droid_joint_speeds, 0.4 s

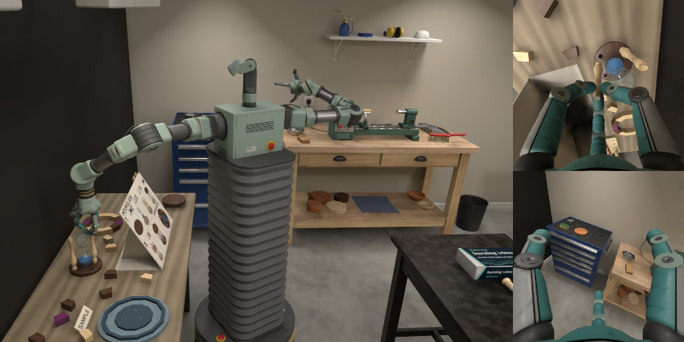R joints 94 114 -65 138 -139 57 -37, 384 -513 587, 96 -19 -19, -24 -92 -29, 142, tips 0 -82 147, 71 41 147, -71 41 147. L joints 71 124 -111 82 -90 66 8, 3 733 185, 0 0 -100, 26 97 0, 10, tips 0 12 146, 11 -7 146, -13 -7 146. Torso joints 498. Base. Camera -1510 1017 1014, 76 -53 -37, -56 -83 4

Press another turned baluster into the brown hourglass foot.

[0.00, 0.00, 0.00, 0.00, 0.00, 0.00, 0.00, 0.00, 0.000, 0.000, 0.000, 0.000, 0.000, 0.000, 0.000, 0.000, 0.000, 0.02, -0.05, -0.04, -0.11, 0.04, 0.00, -0.05, 1.00, 0.000, 0.000, 0.000, 0.000, 0.000, 0.000, 0.000, 0.000, 0.000, 0.000, 0.000, 0.000, 0.000]
